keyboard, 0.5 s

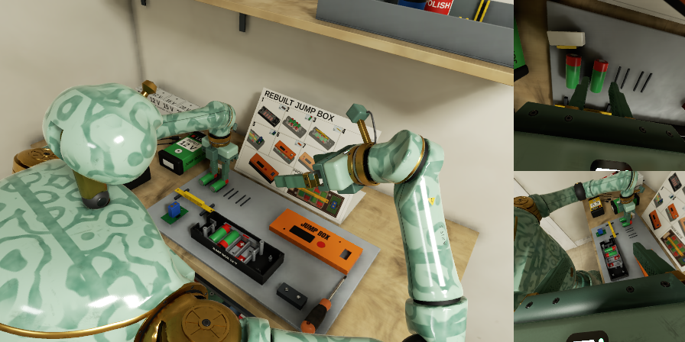R 106 419 552, -64 53 55, 69 9 72, 110. L -80 733 926, 0 100 -1, 78 0 -63, 35. Base. Camera 804, 3 61 79, 100 -5 0

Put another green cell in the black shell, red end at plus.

L> a1 f4
